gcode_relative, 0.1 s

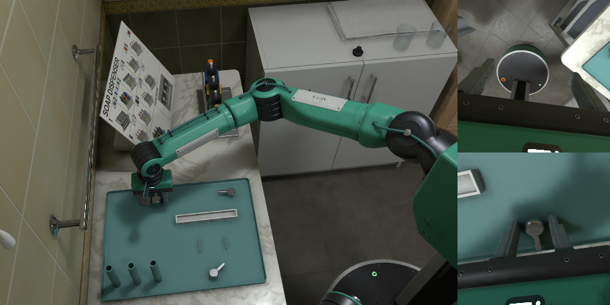R 575 -657 23, 1 -1 -100, 89 -46 1, 43. L 578 -17 360, 0 0 -100, 0 -100 0, 110. Base. Camera 793 47 1175, -34 -50 -79, -83 56 0

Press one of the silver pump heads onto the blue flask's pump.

T1 G91 G1 X0.0 Y0.0 Z0.0 A0.0 B0.0 C0.0 S16.0
